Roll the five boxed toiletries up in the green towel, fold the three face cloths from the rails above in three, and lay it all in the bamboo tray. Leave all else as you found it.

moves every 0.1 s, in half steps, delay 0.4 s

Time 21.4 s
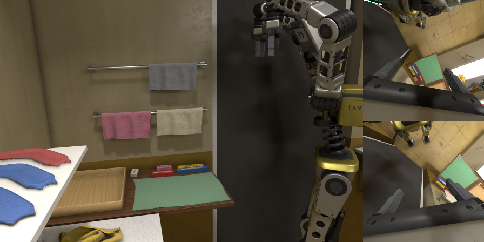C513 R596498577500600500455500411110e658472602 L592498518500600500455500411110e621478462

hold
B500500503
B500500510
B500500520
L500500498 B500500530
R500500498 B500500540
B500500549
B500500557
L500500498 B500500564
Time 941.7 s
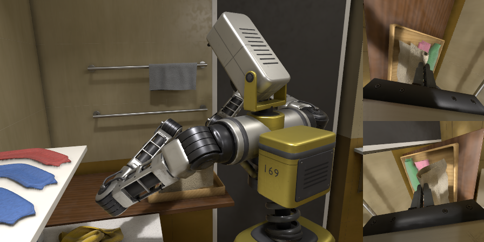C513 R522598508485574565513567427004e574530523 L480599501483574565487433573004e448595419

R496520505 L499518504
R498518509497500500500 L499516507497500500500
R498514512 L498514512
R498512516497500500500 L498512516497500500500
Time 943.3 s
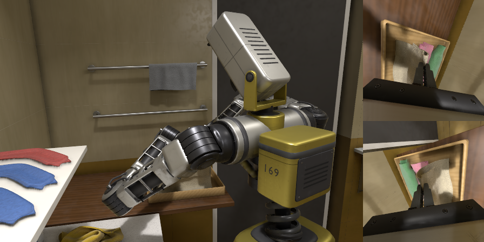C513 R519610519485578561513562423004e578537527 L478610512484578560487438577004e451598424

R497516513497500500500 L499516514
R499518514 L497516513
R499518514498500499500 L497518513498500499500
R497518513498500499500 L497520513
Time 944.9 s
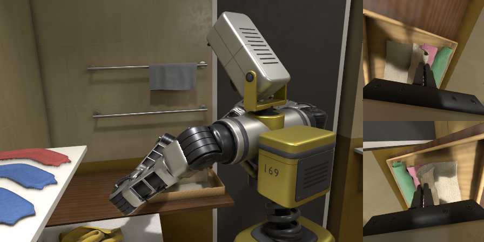C513 R518622528486581557514559420004e581544529 L476622521485581557486441580004e455600428

R501512493 L502514491
R502514491498500499500 L503514490496500499500
R503514490496500499500 L502516488
R502514488494500498500 L502514488496500499500
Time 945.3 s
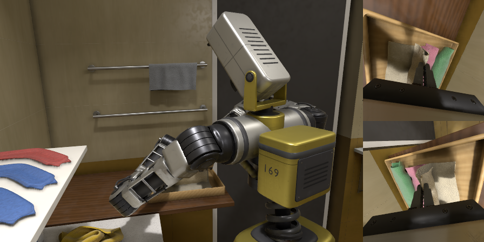C513 R518624527486582556514558420004e581546529 L476624520484581557486442580004e455600427

R502514488494500498500 L502514488494500498500
R502514488493500499500 L502514488493500499500
R503514487493500499500 L502514488493500499500
R504512485493500499500e498502499 L503514487493500499500
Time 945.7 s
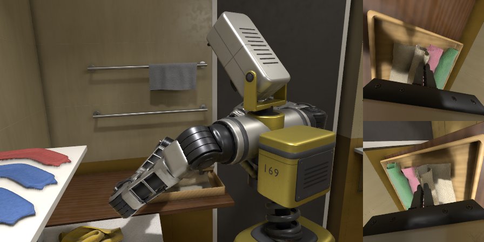C513 R518626526486583555515556419004e580547529 L477626518485582555486443581004e455601426

R502512484494500498500 L501514486494500498500
R501512486494500498500 L502512484494500498500
R503512487493500499500 L504510485491500498500
R504512485493500499500 L504512485491500498500
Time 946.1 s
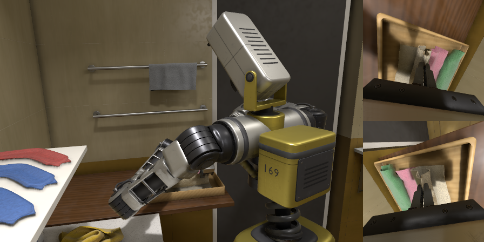C513 R519630522487585550515552416004e580549529 L477630515485585550486448584004e455602425

R504512485493500499500 L503512487493500499500
R501512486491500498500 L501512486493500499500
R501512486491500498500 L504512485491500498500
R501512486491500498500 L504512485491500498500
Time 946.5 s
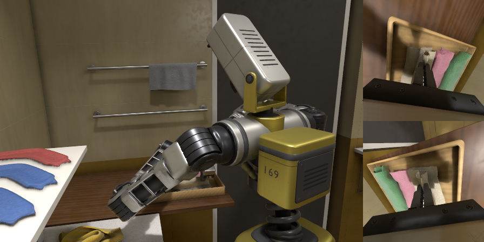C513 R519632519488588546516548414004e579550529 L478632512487588546485452587004e455602424

R503510487491500498500 L503512487491500498500
R504510488491500498500 L502510488491500498500
R502508491493500499500 L502508491493500499500
R501506493496500499500 L501504496496500499500
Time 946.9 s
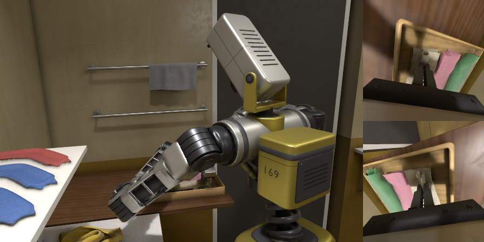C513 R520634517489590542516543411004e579552529 L478634509487590541484457589004e455603424

L500502497
hold
hold
hold
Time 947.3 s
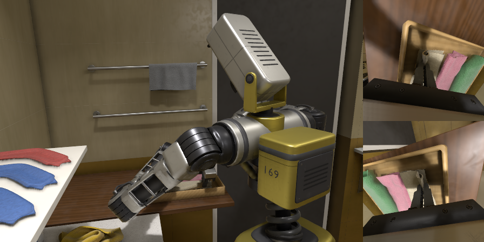C513 R520636514490592537516538409004e580553529 L479636507488592537484462591004e455603424

R502500501500500500510 L500500500499500502510
R502500501499500502522 L500500500497500500522
hold
R500498500500500500512 L500498500500500500512
R498496499 L501496498
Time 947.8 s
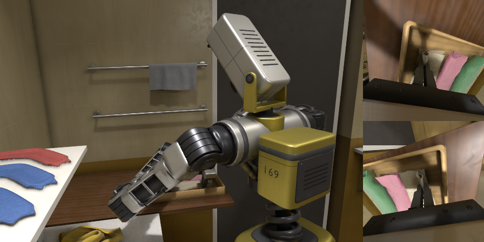C513 R520636514490593536517538409004e580554529 L479636507488592536484462591004e455603424

R498492499 L501494498
R500488500 L500488500
R502482501 L499482502503500500500
R499476502503500500500 L499476502
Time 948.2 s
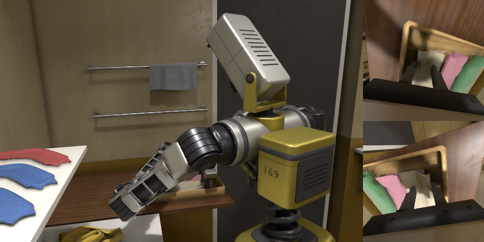C513 R520636514489593536516537409038e581554530 L479636507488593536484463591038e455603424

R500472500503500500507 L500470500503500500507
R500468500504500501500 L500466503504500501500
R501462506506502502500e500470497 L499462504506500502500
R497456510512502502500 L498458509510500503500
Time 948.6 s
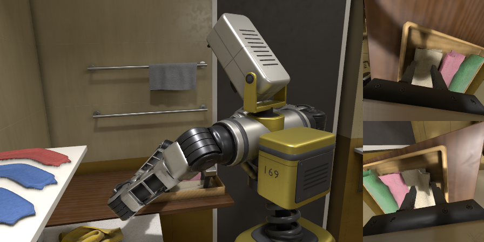C513 R520633514489593536516538409038e581552530 L479633507488592537484462591038e454602425

R496452515514500501503 L497452513513500503503
R496448517516500502500 L498448519516500502500
R497444523520500503500 L496444525520500503500
R496442527525500504500 L495442529525500504500
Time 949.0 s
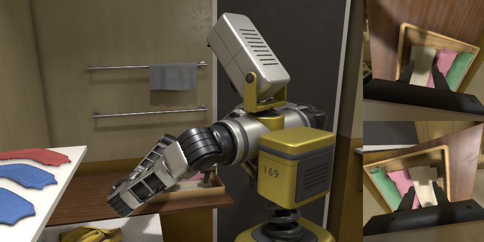C513 R520625515489591540515542410045e581547530 L479626507487591540485458590045e453600426

R494442533527500504500 L493440531527500504500
R493440538529500505500 L494438536529500505500
R493438541529500505500e499460489 L493438541529500505500
R494440539526500506500 L493442541527500504500
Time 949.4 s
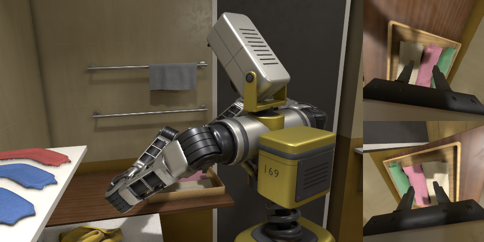C513 R519613520487583554514556418048e581539528 L478613513485583554486444582048e452597427

R494448536525500504503 L493448535525500504503
R495460529517500504500 L496460527517500504500e506502512
R494472521512500502500 L497472520512500502500
R497484510507500501500 L498486512506500502500
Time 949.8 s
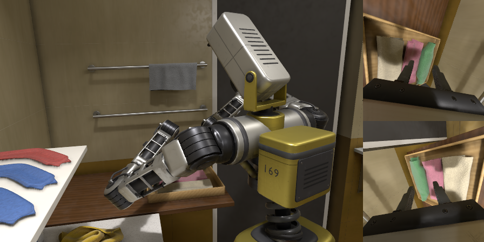C513 R518601527484571569512570430048e581533526 L477601520483571568488430570048e451595428

hold
R500500500
hold
hold
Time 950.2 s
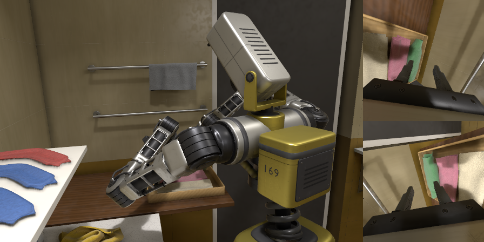C513 R517593533483562576511578439051e582528525 L476593525481562576489422561051e452595431

hold
R500496500 L500496500
R500482500e501480498 L500482500e498482499
R500464500e501462498 L500464500e500466500
R501454498e501454498 L500452500e500456500
R501452498e503454500 L500452500e499456502
R500456500e502458501 L500456500e500458500
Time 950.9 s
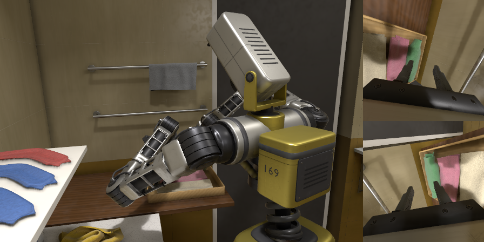C513 R517593533483562577511579439051e582528525 L475593525481562576490422561051e452595431

R499468502e496464502 L500468500e502462494
Re496480502 Le501480493
R500498500
hold
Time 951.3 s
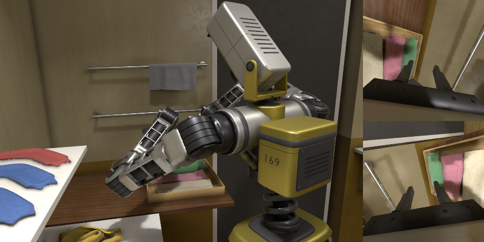C513 R517582533483562577511579439051e582516525 L475582525481562576490421561051e452584432

hold
hold
R499486507502500501500 L499484507503500500500
R498468516504500501500 L498468516506500499500
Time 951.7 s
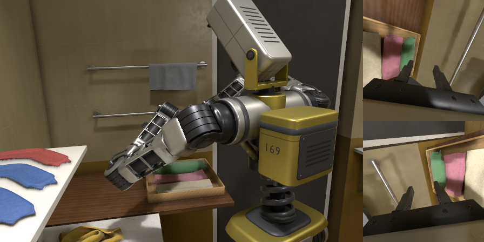C513 R517580533483562577511579439051e581514525 L475580525481562576490422561051e452581431

R496450525507500501500 L496450525507500501500
R496440530509500502500 L496438530509500502500
R495430535510500503500 L494428533512500502500
R494424536513500503500e523466487 L494422533513500503500
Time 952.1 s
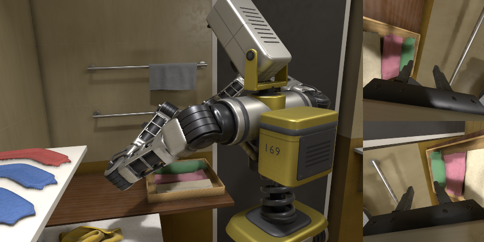C513 R517578534482561577511579440051e583512525 L475578526481561577490421560051e452580433

R494420533513500503500e520464485 L495420532513500503500
R496418530513502503500e520466485 L496420530514500501500
R498418529513500503500 L496418527514500501500
R496418527512500502500 L496418525512500502500
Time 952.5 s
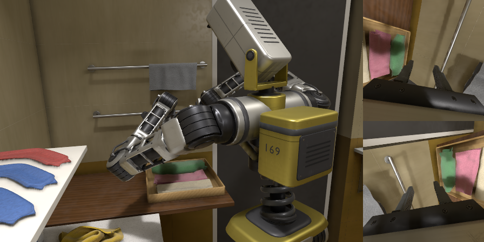C513 R516564541482555581509583445051e588506523 L474564533480555581490417554051e452574440

R495414522512500502500 L495414522512500502500
R496410517513500503500 L495408519513500503500
R498402516513500503500e515466478 L496400515513500503500
R499394514513500503500e513464474 L498394512513500503500
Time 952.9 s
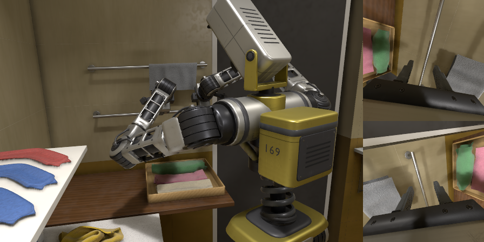C513 R515549546481548586508588453051e591501521 L473549539480548586491412547051e453569446

R498392512513500503500e513466474 L498394509513500503500
R498398512512500502500e509472476 L497398510512500502500
R497412513512500502500 L497410513512500502500
R496430515512500502500 L499428514512500502500
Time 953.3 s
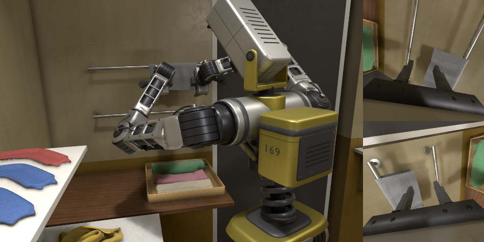C513 R515530551480540590507592461051e594495517 L472529543479540589493408539051e454558452

R496454517510500503500 L496454517512500502500
R495476522509500502500 L494478523509500502500
R494494533 L494494533
R491502544 L492500542
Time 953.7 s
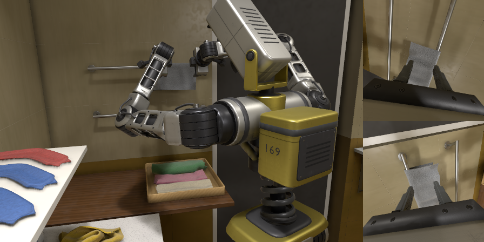C513 R514508553480532593505595469051e597489513 L472508545479532592494405531051e457546458

R493506548 L491504547
R492506545 L492506545
R493506535 L495506535
R496504525e496502502 L497506523
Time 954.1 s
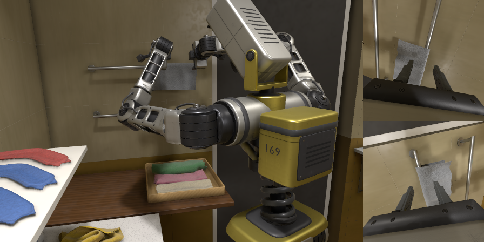C513 R513501558480526594504597474051e596489512 L471501550478526594495403525051e459543460

R498504512 L497504510
L498502503
hold
hold
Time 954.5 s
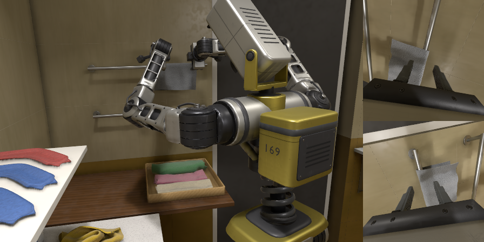C513 R512503568480526594505597474051e594492515 L469503560478526594495403526051e462541463

R498502506 L501500506
R496502512500500500494 L500502513500500500494
R495504516 L498504519
R495504519500500500495 L495506522500500500495
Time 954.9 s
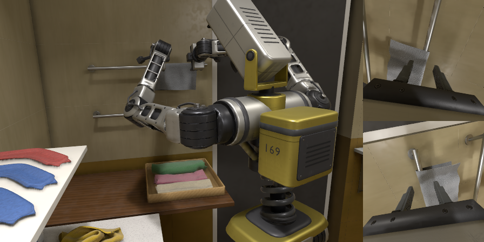C513 R512503569480526594504597474051e595492515 L469503561478526594495403525051e463541463

R495504522 L497506523
R495506522500500500496 L500506523502500501496
R497506520 L498506522
R498504519502500501497 L496504517500500500497
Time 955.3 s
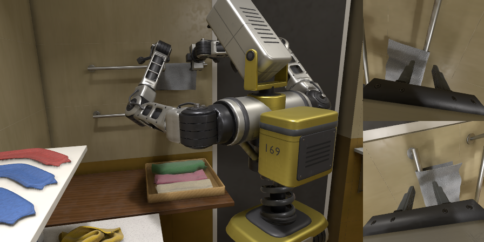C513 R511504572480526594504597474040e594493515 L469504564478526594495403525040e464540464

R498504516 L497504513
R498506509 L501504508
R499506504 L499506504
R500506500 L499508502
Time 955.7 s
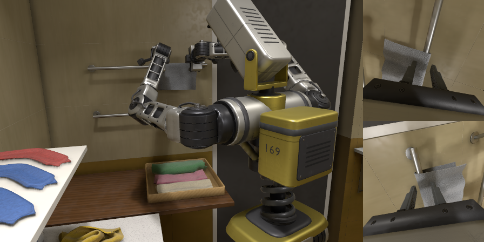C513 R510505576480526594504597474033e592495517 L468505569478525594496403525033e466540466

R500508500 L498508499
R500508500 L500508500
R500506500
R500506503498500499497 L499506502
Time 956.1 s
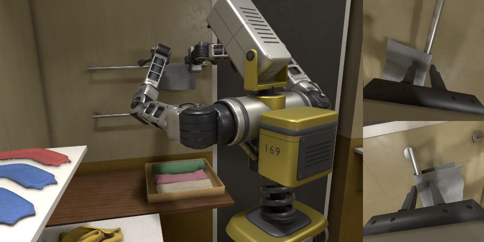C513 R509506578480525595504597475033e592496517 L468506570478525594495403525033e467539466

R498508506498500499509 L498506506
R498510509 L497506510
R497510513 L498506512
R497510513 L498506512
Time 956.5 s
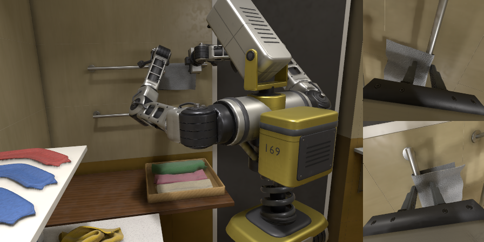C513 R509507578480525595504597475032e592496518 L468507570478525594496403525033e466541466

R497510513 L498506512
R497510513 L497506510
R496510512 L497506510
R497508510 L497506510
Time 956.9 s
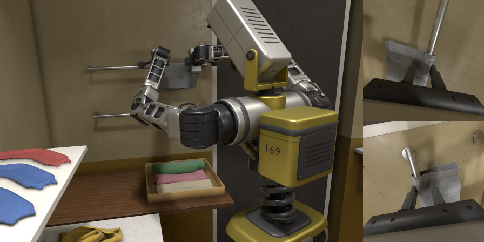C513 R509507580480525595504597475034e592497518 L468508572478525594496403525033e467540467

R498508509
R497508507 L499504504
L499504504
hold
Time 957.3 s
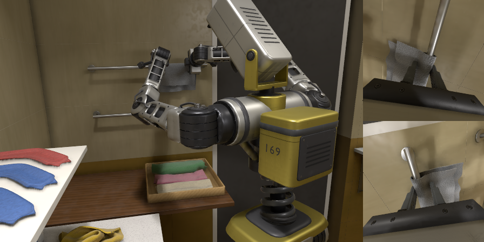C513 R509508582480525595504597475034e591498519 L467508574478525594496403525033e468540467

hold
hold
hold
hold
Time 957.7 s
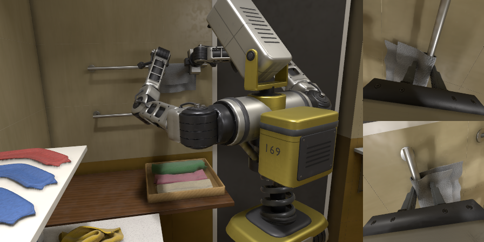C513 R509508582480525595504597475034e591498519 L467508574478525594496403525033e469540467

hold
hold
hold
hold
